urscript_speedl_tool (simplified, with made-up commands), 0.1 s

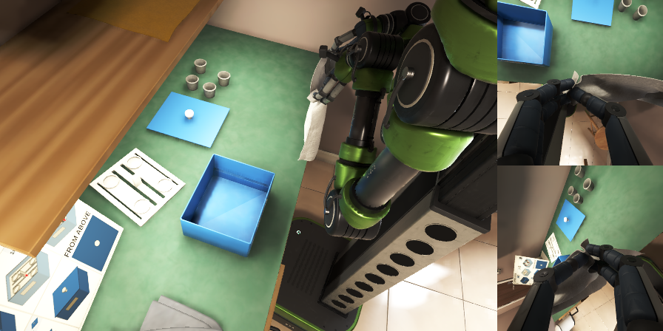R 310 582 860, -70 71 7, 67 63 38, 0, tips 0 4 141, 12 16 144, -12 14 145. L 251 581 671, -31 94 16, 29 -7 95, 0, tips 0 -6 140, 12 -16 145, -12 -16 145. Base. Camera 934, 7 81 58, 100 -9 0

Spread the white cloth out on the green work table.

right: speedl(in_tool([0.000, 0.000, 0.000, 0.00, 0.00, 0.00]), a=5)
right: rq_move(255)
right: set_thumb([0.000, 0.000, 0.000])
right: set_index([0.000, 0.000, 0.000])
right: set_middle([0.000, 0.000, 0.000])
left: speedl(in_tool([0.000, 0.000, 0.000, 0.00, 0.00, 0.00]), a=5)
left: rq_move(255)
left: set_thumb([0.000, 0.000, 0.000])
left: set_index([0.000, 0.000, 0.000])
left: set_middle([0.000, 0.000, 0.000])
set_base([0.000, 0.000, 0.00])
